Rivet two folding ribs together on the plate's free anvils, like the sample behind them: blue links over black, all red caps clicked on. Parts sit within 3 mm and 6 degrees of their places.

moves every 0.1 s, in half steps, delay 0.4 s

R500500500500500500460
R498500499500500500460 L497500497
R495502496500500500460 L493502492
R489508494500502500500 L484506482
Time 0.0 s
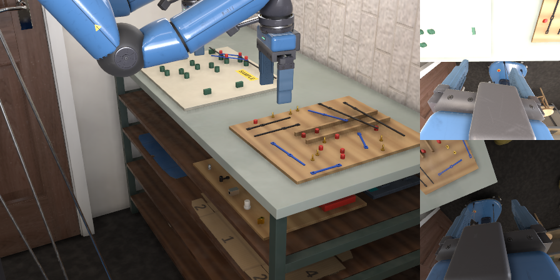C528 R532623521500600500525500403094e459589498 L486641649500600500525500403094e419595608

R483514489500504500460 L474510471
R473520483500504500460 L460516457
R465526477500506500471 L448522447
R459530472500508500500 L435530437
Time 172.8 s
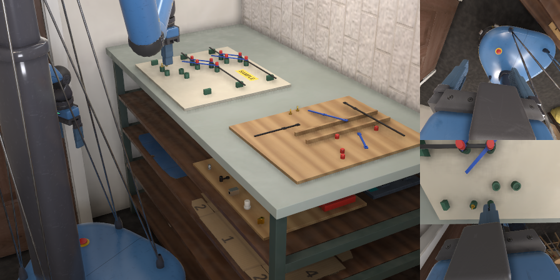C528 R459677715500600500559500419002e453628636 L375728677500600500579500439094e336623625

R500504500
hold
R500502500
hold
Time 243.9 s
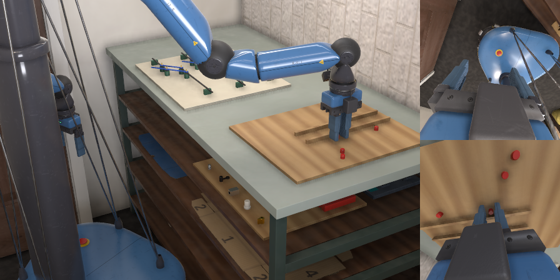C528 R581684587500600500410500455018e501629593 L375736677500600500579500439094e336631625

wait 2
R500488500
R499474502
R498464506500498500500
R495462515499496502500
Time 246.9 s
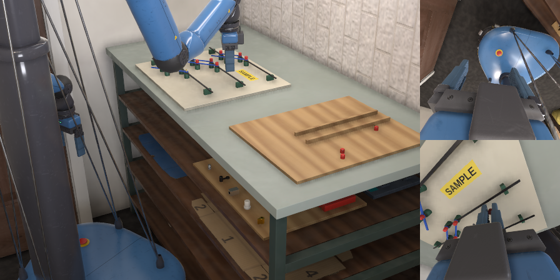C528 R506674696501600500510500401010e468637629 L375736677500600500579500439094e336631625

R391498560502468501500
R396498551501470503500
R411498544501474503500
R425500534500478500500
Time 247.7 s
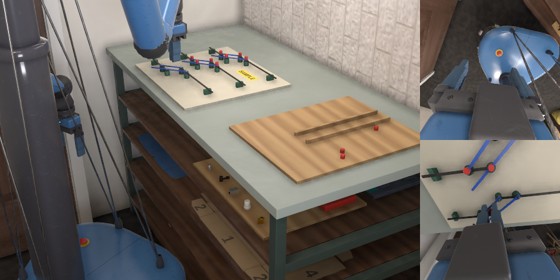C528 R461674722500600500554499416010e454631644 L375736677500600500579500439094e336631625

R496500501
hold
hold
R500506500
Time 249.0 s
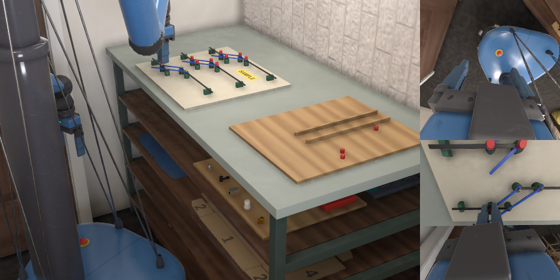C528 R454678725500600500559500419010e452631645 L375736677500600500579500439094e336631625

hold
R500508500
R501502498500500500512
R501500498
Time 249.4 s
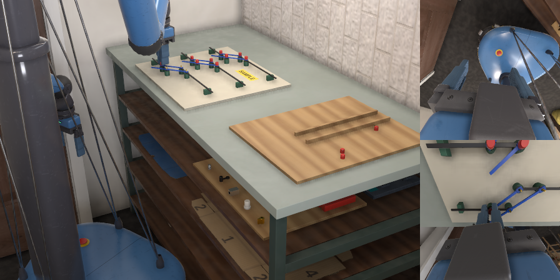C528 R454678725500600501559500419010e452630646 L375736676500600500579500439094e336631625

hold
hold
hold
hold
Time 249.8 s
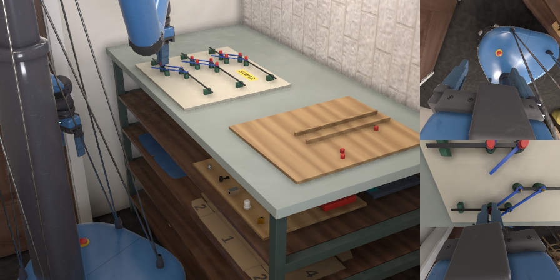C528 R454678725500600500559500419010e452631645 L375736677500600500579500439094e336632625

R499494502
R500488500
R505484497
R513484492
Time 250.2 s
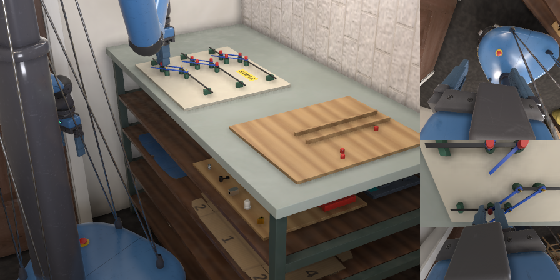C528 R454678725500600500559500419022e452631645 L375736677500600500579500439094e336631625

R531484483
R549488474498498499500
R569494464
R586498453
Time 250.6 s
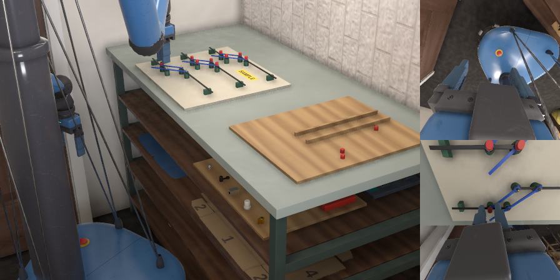C528 R456675724500600501559500419022e452631645 L375736677500600500579500439094e336631625

R598500440
R605500432500498500500
R610500425
R608500423500498500500
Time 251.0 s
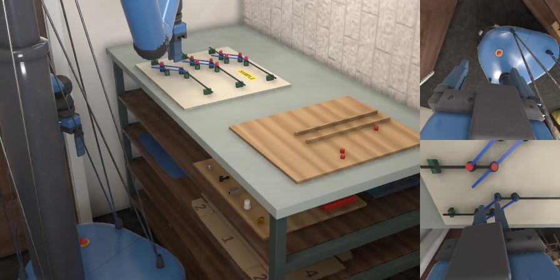C528 R470674716500600500560500420022e457634640 L375736677500600500579500439094e336631625

R605500421
R602500418
R600500416499498497500
R598500411
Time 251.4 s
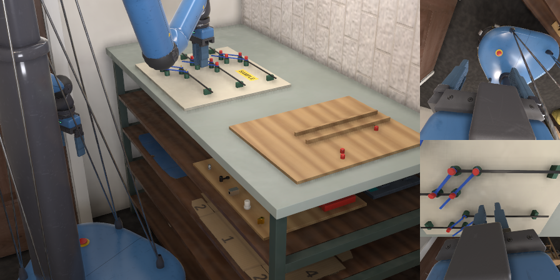C528 R494674700500600501561501421022e464638630 L375736677500600500579500439094e336631625

R595500407
R591500406500498500500
R590500404
R586500400499498497500
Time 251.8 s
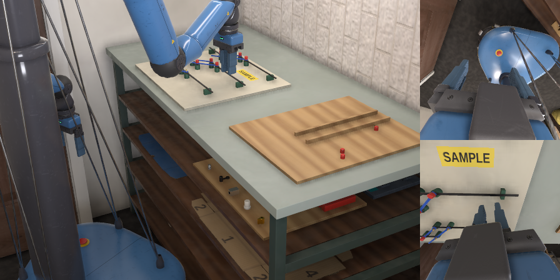C528 R516674682500600501562500421022e469639621 L375736677500600500579500439094e336631625

R583500397
R580500394498498499500
R577498391
R573500390
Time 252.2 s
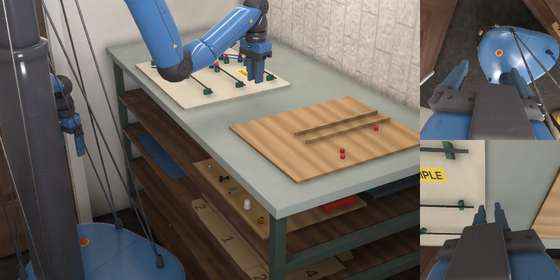C528 R535674660500600501563501422022e474640614 L375736677500600500579500439094e336631625

R569500388498498499500
R566498385
R561498383
R559500381498498499500
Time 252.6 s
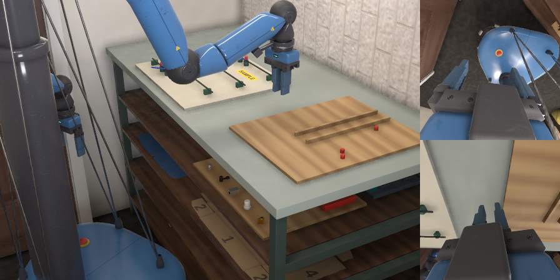C528 R552674636500600501564501423022e481639608 L375736677500600500579500439094e336631625

R556500379
R551498380
R545498384499498497500
R541500391
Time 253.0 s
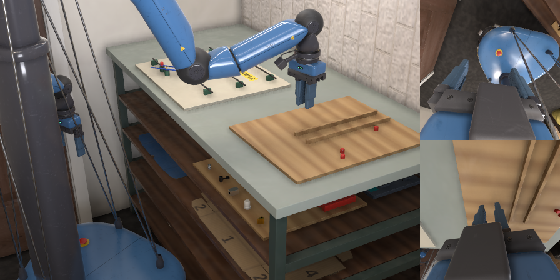C528 R565674611499600500565501424022e489636601 L375736677500600500579500439094e336631625

R532506405
R525510420
R519514439
R515514456500498500500
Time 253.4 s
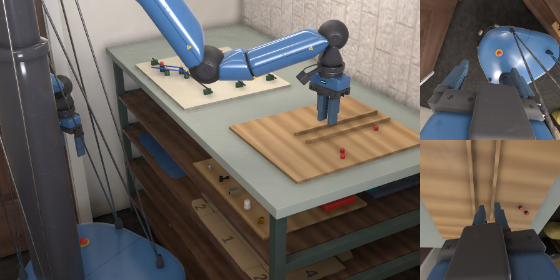C528 R575674585500600500566500425022e497631592 L375736677500600500579500439094e336631625

R509512473
R504508487
hold
hold
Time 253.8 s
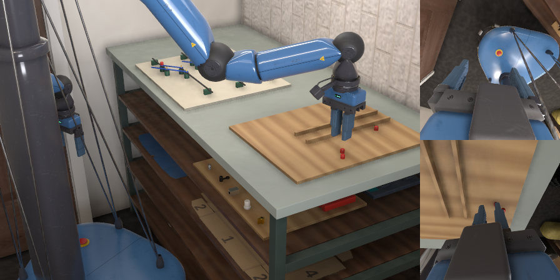C528 R580677571500600500566501425022e502628586 L375736677500600500579500439094e336631625

hold
R498506499
R498514499
R498520499
R498522499
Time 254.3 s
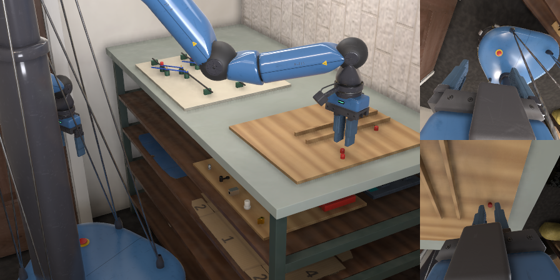C528 R580678569500600500566500425022e502627585 L375736677500600500579500439094e336631625

R500518500
R500512500
R500506500
R500502500
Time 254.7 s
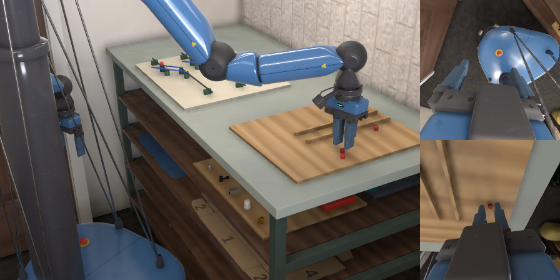C528 R580682569500600500566500425022e502628586 L375736677500600500579500439094e336631625

hold
R500500500500500500478
hold
hold
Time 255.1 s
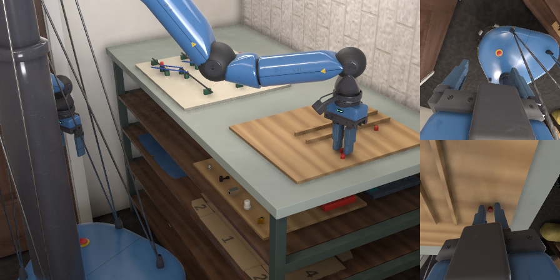C528 R580684569500600500566500425022e502628586 L375736677500600500579500439094e336631625

hold
hold
hold
hold
hold
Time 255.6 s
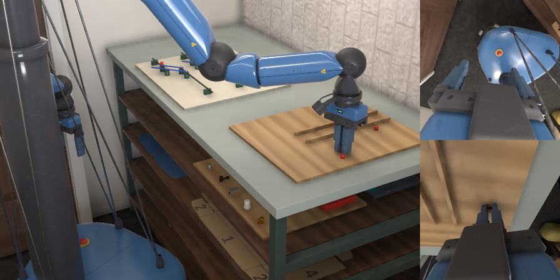C528 R580684569500600500566500425011e502628586 L375736677500600500579500439094e336631625

R500488500
R499474502
R500464506
R497462516
R495466534
R491476552500502500500
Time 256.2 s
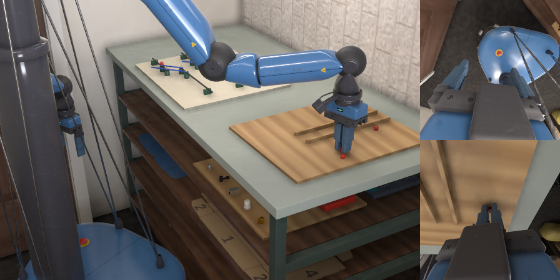C528 R580682569500600500566500425010e502628586 L375736677500600500579500439094e336631625

R488488574
R481496593
R475498610
R470500621500502500500
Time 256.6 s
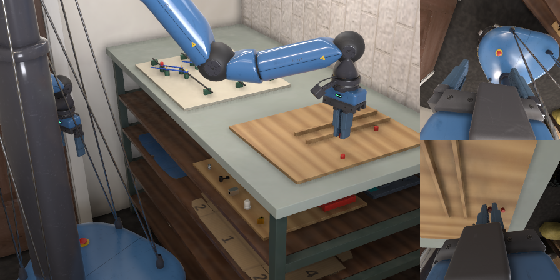C528 R579674576500600500566500425010e501629589 L375736676500600500579500439094e336631625

R465500623
R459500621502502501500
R456500618
R452500617502502501500
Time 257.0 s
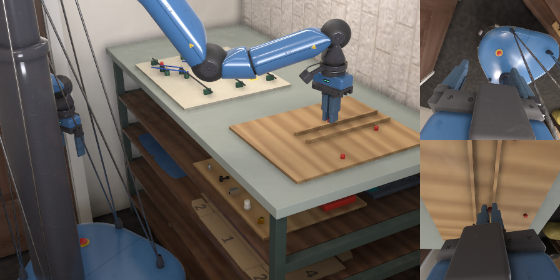C528 R574674599500600499565499424010e496633598 L375736677500600500579500439094e336631625

R446502617
R441500613
R436500609500502500500
R432500608
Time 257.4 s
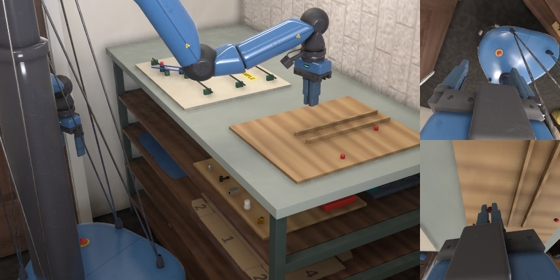C528 R564674626500600500564500423010e489636607 L375736677500600500579500439094e336631625

R427500604
R422500600501502503500
R417500596
R412498593502502501500
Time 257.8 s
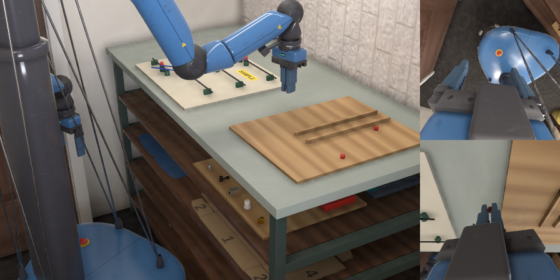C528 R550674651501600499563499423010e482637614 L375736677500600500579500439094e336631625

R407498587
R404500584
R402500579
R398500575502502501500
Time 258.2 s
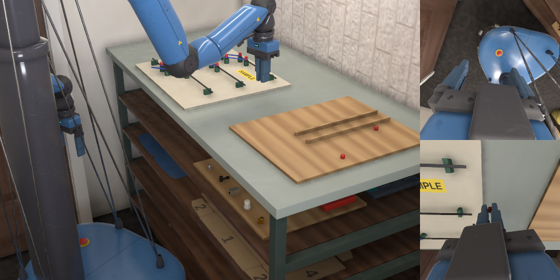C528 R532674672500600500562499422010e475638620 L375736677500600500579500439094e336631625

R394500570
R391500567499502502500
R390500562499502502500
R387500559
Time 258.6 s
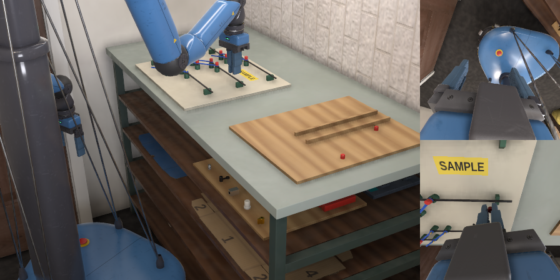C528 R510674690501600500562500421010e468638625 L375736677500600500579500439094e336631625

R390498551502502501500
R399498544
R412500536
R425500527
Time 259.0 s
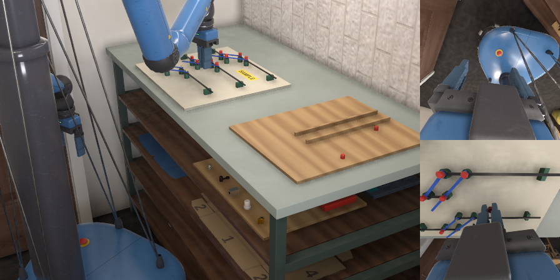C528 R485674704500600499561499420010e461638631 L375736677500600500579500439094e336631625

R442500521
R457500515
R473498510
R488498504
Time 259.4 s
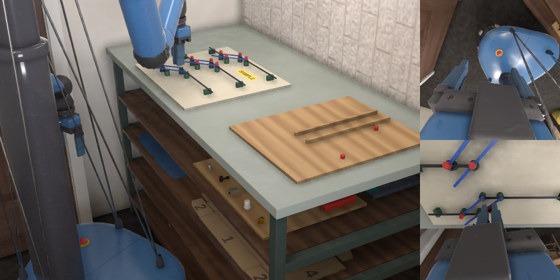C528 R465674712501600500560500420010e455636635 L375736677500600500579500439094e336631625

R497500501
R500500500500502500500
hold
hold
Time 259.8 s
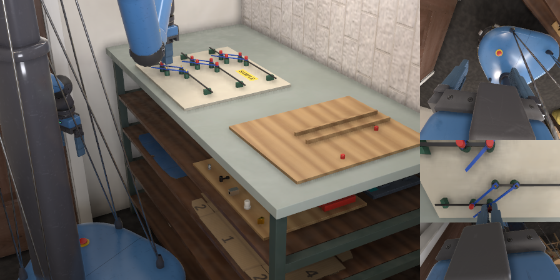C528 R458674714500600500560500420010e453636637 L375736677500600500579500439094e336631625

R498504499
R498510499
R500512500
R500510500
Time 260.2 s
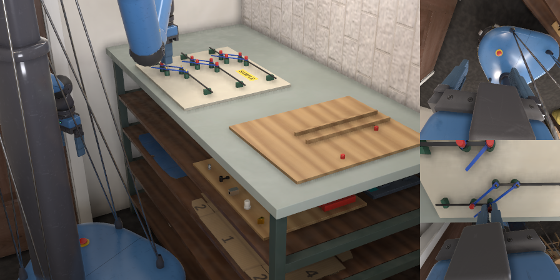C528 R458674714500600500559500419010e453636637 L375736677500600500579500439094e336631625

R500510500
R500512500
R500516500
R501518498
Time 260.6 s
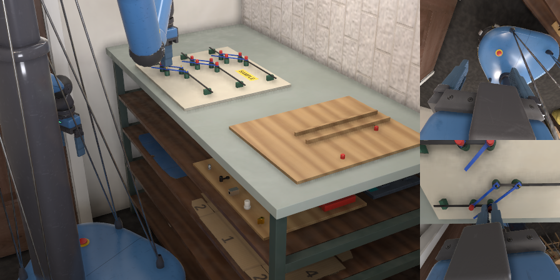C528 R458676714500600500559500419010e453636636 L375736677500600500579500439094e336631625

hold
R500514500
hold
hold
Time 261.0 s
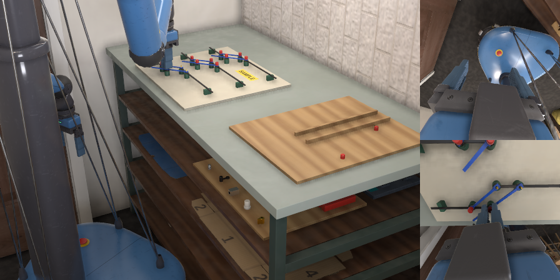C528 R458678714500600500559500419010e453636636 L375736676500600500579500439094e336631625

hold
R500506500
R500502500499500502512
R500500500
hold
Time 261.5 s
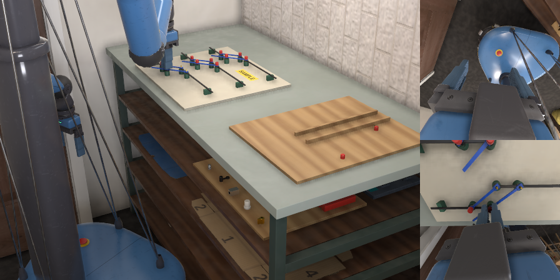C528 R458678714500600500559500419010e453636636 L375736676500600500579500439094e336631625

hold
hold
hold
hold
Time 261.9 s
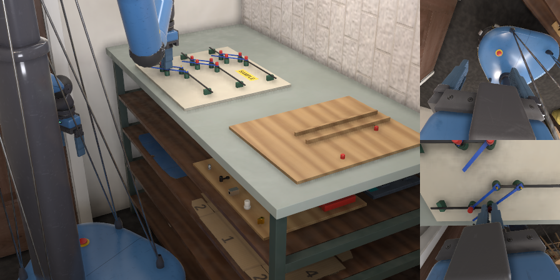C528 R458678714500600500559500419010e453636636 L375736677500600500579500439094e336632625

hold
R500494500
R500488500
R505484497
R515484494
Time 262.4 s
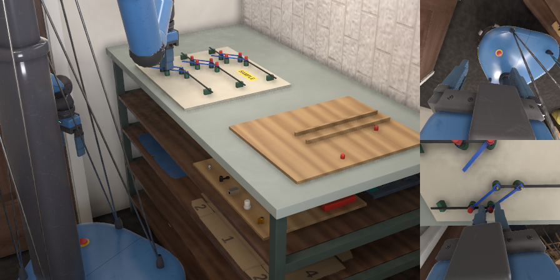C528 R458678714500600500559500419022e453636636 L375736677500600500579500439094e336631625

R532486487
R551488479
R572494469
R589498462
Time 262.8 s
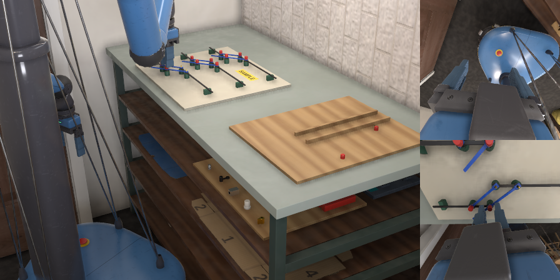C528 R460675713500600500559500419022e453636636 L375736677500600500579500439094e336631625

R605500453
R614500444
R614500437
R613500435
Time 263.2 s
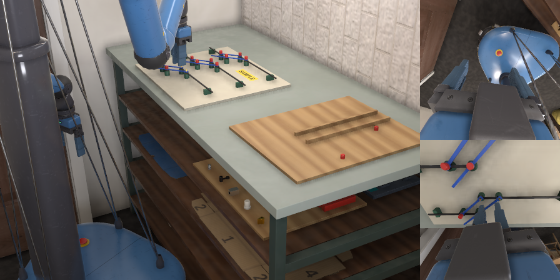C528 R475674707499600500559501419022e458637632 L375736677500600500579500439094e336631625

R610500430
R607500426
R605500421
R602498416
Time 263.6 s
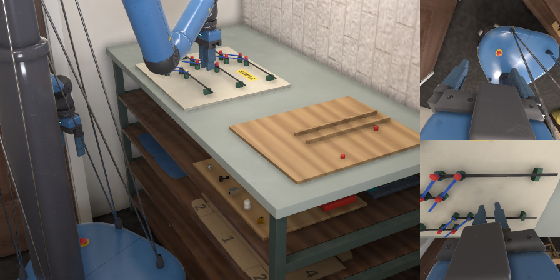C528 R500674694499600500559501419022e465639626 L375736677500600500579500439094e336631625

R597498413
R594498409
R590500404
R586500400
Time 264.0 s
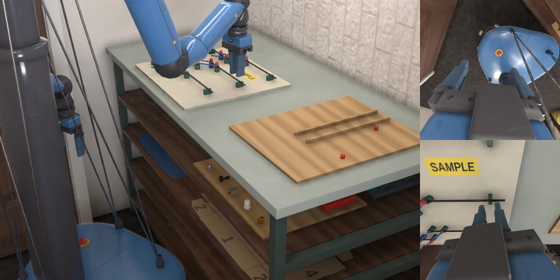C528 R523674677499600500559501419022e472639620 L375736677500600500579500439094e336631625

R581500397
R576498393
R571498389
R566500387
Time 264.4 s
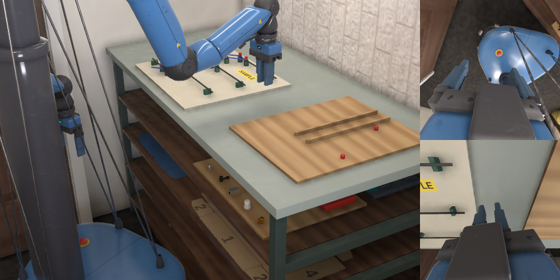C528 R542674656499600500559501419022e478638615 L375736677500600500579500439094e336631625

R560500385
R557500382
R552498378
R546498376
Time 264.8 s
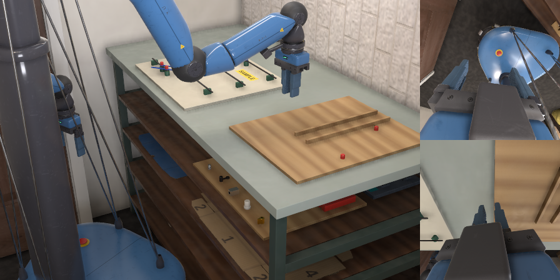C528 R558674631499600501559501419022e485637608 L375736677500600500579500439094e336631625

R542498377
R535500377
R530500381
R525500388
